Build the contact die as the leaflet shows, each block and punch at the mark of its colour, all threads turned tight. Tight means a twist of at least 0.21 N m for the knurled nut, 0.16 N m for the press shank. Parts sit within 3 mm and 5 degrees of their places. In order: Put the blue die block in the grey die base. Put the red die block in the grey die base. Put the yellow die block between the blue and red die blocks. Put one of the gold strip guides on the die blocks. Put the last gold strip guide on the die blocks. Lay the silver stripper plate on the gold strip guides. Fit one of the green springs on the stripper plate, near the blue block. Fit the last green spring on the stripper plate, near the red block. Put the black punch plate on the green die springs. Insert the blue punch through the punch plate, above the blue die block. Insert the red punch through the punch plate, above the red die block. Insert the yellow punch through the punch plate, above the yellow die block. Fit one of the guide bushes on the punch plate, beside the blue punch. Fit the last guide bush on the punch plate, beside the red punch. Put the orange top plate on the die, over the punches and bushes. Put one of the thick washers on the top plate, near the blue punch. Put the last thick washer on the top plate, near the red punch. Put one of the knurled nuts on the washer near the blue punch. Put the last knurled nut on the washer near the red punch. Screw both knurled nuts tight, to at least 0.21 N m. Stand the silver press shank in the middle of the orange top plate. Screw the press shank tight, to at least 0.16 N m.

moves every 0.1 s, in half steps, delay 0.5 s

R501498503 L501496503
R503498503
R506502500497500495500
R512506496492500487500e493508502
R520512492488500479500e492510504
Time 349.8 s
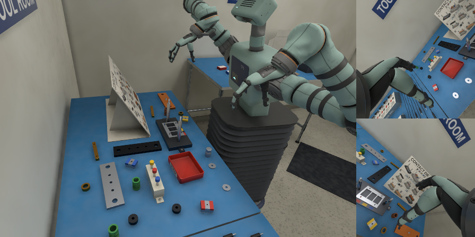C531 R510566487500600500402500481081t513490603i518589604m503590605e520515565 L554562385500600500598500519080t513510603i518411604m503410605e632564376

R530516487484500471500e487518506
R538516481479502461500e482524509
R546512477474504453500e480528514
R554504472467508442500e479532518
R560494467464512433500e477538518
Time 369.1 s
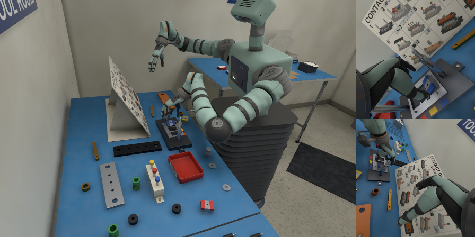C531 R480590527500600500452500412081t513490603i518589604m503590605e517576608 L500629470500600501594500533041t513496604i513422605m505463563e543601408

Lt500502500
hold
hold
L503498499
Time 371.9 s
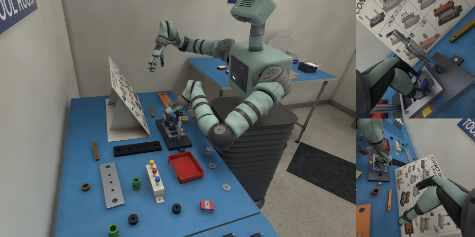C531 R480590527500600500452500412081t513490603i518589604m503590605e517576608 L500638470500600501594500533027t513491604i512440605m505463563e547607408

Lt504465489i504532485m500500497
hold
Lm500500497
hold
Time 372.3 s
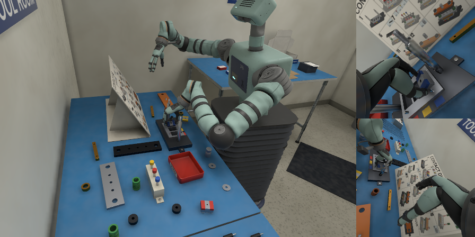C531 R480590527500600500452500412081t513490603i518589604m503590605e517576608 L500638470500600501594500533023t512489604i514442605m505463561e547607407

L503490499
L503484499m500500498
L503474499
L503468499
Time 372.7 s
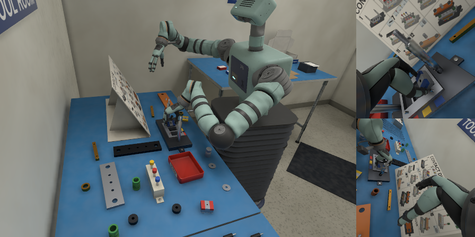C531 R480590527500600500452500412081t513490603i518589604m503590605e517576608 L500638470500600501594500533023t512488604i512442605m505463557e547607407

L503474499m500499498
L500480494
L493478472
L484474448
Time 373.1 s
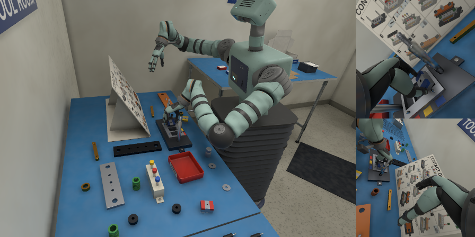C531 R480590527500600500452500412081t513490603i518589604m503590605e517576608 L500636470500600501594500533023t513488604i512443605m505463555e547607407

L475482418
L466492394
L461496379
L460496376
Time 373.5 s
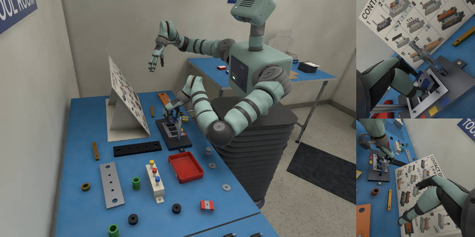C531 R480590527500600500452500412081t513490603i518589604m503590605e517576608 L500631468500600501594500533023t513488604i512442605m505462553e545604407

L461500379
L464510388
L471532412
L482550441
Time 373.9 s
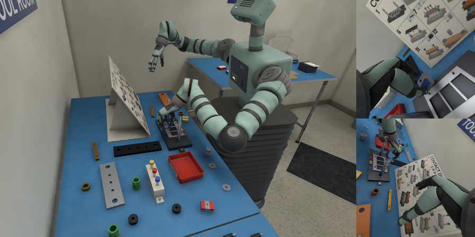C531 R480590527500600500452500412081t513490603i518589604m503590605e517576608 L493629449500600501594499533023t514488604i512442605m505462553e553601396

L491548470
L499538491t502466489
L503526503
L503518503
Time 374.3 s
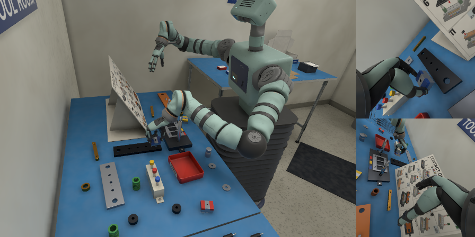C531 R480590527500600500452500412081t513490603i518589604m503590605e517576608 L484631423500600501594499533023t514488604i512442605m505462553e565597385

L501508503
L504506501t501473494i505525491
L502506501t500491499i501509498
Lt500501500i496500500
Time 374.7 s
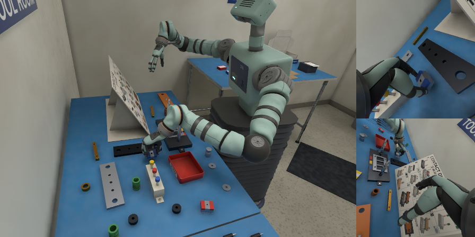C531 R480590526500600500452500412081t513490603i518589604m503590605e517576608 L482642417500600501594500533023t513488604i512442605m505462553e569601385

Lt501501500i490498500
Lt502502500i496498500
Lt501501500i498498499
Lt501504500i499493500m500500501
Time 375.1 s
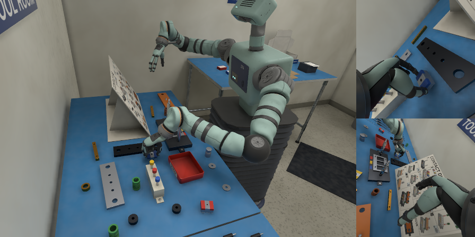C531 R480590527500600500452500412081t513490603i518589604m503590605e517576608 L482643417500600500594500533023t513488604i523443606m505462553e569602386

Lt500505500i499490500m500501505
Lt500502500i500491500m500502506
Lt499499500m500501506
Lm500500505
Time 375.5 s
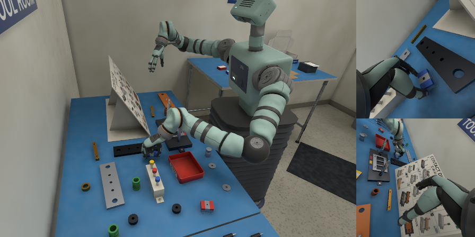C531 R480590527500600500452500412081t513490603i518589604m503590605e517576608 L482644417500600501594500533027t513491604i513440606m505462553e569602386

L502488501t500498500
L502478501
L502468501t500499500m500500501
L502460501
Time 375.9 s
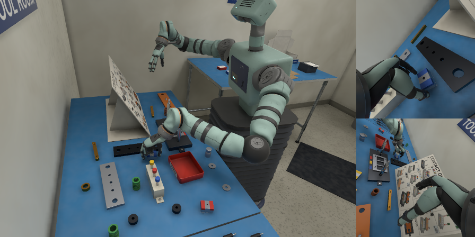C531 R480590527500600500452500412081t513490603i518589604m503590605e517576608 L482644417500600501594500533035t513495604i512430605m505464558e569602386

L502466501
L502480501
L502490501
hold
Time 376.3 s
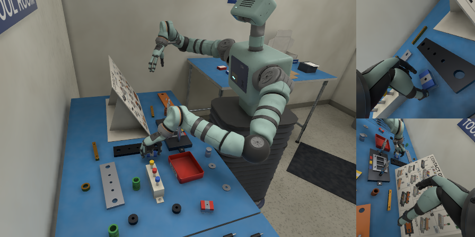C531 R480590527500600500452500412081t513490603i518589604m503590605e517576608 L482641418500600501594500533034t513493604i512429605m505464562e569602385

hold
hold
Lt500501501i501497501m500500504
Lt500507501i503491501m499497519
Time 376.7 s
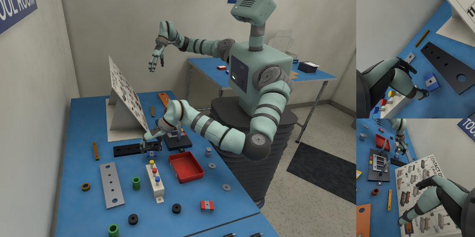C531 R480590527500600500452500412081t513490603i518589604m503590605e517576608 L482636418500600501594500533033t513493604i512429605m505464562e568599384

Lt500513500i505488500m499479536
Lt500515498i505487498m500458536
Lt500511498i505490498m501451523
Lm501468507
Lm501483501
Lt500501500
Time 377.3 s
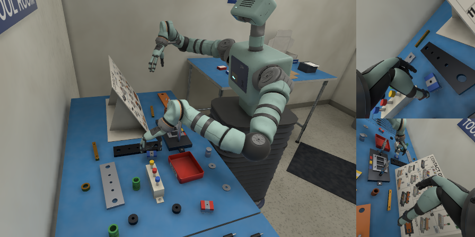C531 R480590527500600500452500412081t513490603i518589604m503590605e517576608 L482636417500600501594500533041t513497605i514423606m505463574e568599384

Lt500494501i500502501m500503500
L500498506t500488501i500508501m500511500
L500498513t500485501i500512501m500512500
L501500511t500488500i500512500m500512500
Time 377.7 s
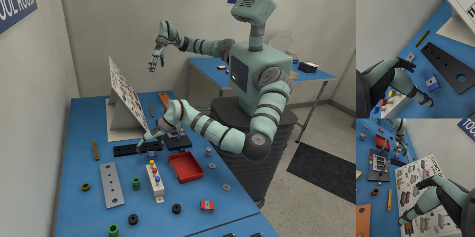C531 R480590527500600500452500412081t513490603i518589604m503590605e517576608 L482636417500600501594500533080t513510603i520411604m505415605e568599384

L501504504t500496500i500511500m500505500
L502504501t500496500i500504500m500505500
Lt500496500i501500500m500501500
Lt500487499i500502500m500505499
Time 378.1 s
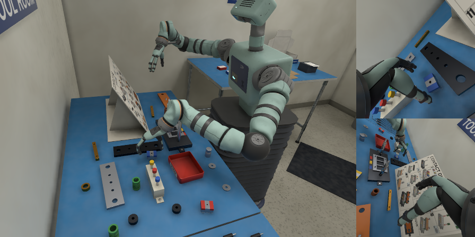C531 R480590527500600500452500412081t513490603i518589604m503590605e517576608 L482636418500600501594500533071t513502605i520416606m505419605e567599385

Lt500499500i500501500m500501500
Li500502500m500501500
L501496503500502500500i500501500
L503496505500508500500
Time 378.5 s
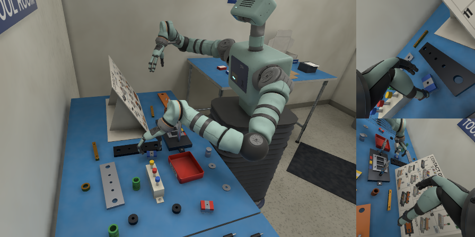C531 R480590527500600500452500412081t513490603i518589604m503590605e517576608 L482637419500600501594500533053t513494605i520427605m505428605e567600385

L504496508500516500500
L504498508499522502500
L504504508499522502500
L504512508500518500500
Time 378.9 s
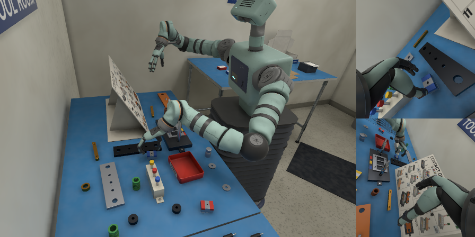C531 R480590527500600500452500412081t513490603i518589604m503590605e517576608 L482637419500600501594500533048t513490605i520428605m505429605e567600385

L503524503500510500500
L502530501
L502520501
L502508501
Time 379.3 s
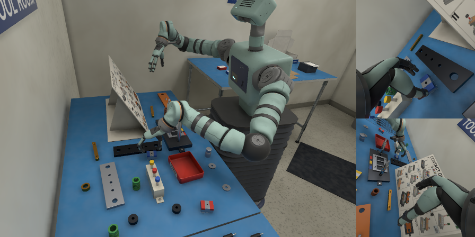C531 R480590527500600500452500412081t513490603i518589604m503590605e517576608 L482637421499600500598501520049t512491605i520429605m505429605e568599385

L502500501500500500500
hold
hold
Lt500498500i500502500m500502500
